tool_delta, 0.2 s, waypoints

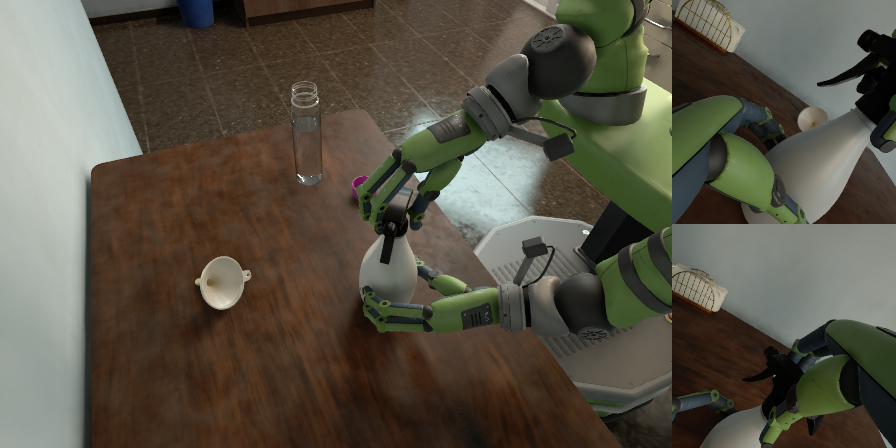R 84 417 391, -28 96 -8, -91 -29 -30, 42, tips 15 12 147, 23 70 144, 6 70 144. L 90 536 385, -61 37 70, 76 0 65, 83, tips 15 7 146, 24 -91 144, 6 -91 144. Camera 1345, 0 73 68, 100 0 0

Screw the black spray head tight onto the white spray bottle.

R497499501500516450501t500500500i500500500m500500500 L500500500500500500485t500484503i499512500m500510499
